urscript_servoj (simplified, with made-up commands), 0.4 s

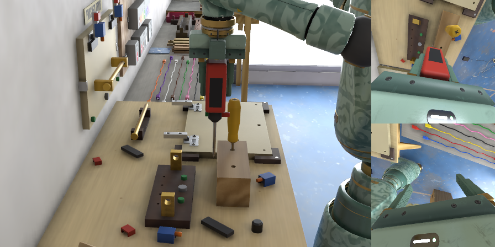R joints 124 65 -86 105 -130 146 -48, 439 -344 281, -1 1 -100, 57 -82 -1, 110. L joints 131 70 -104 89 -127 132 -113, 477 457 242, 1 -1 -100, -100 -9 -1, 42. Torso joints 269. Base. Camera 390 1494 593, 13 -92 -38, -99 -14 0
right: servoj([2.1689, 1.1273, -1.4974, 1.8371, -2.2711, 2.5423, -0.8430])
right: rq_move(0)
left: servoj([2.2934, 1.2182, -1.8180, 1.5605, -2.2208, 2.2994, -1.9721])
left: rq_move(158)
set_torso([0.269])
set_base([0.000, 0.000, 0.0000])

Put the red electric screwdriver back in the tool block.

left: servoj([2.3743, 1.3472, -1.8474, 1.7113, -2.2886, 2.3878, -2.0136])
left: rq_move(182)
set_base([0.000, 0.000, 0.0003])
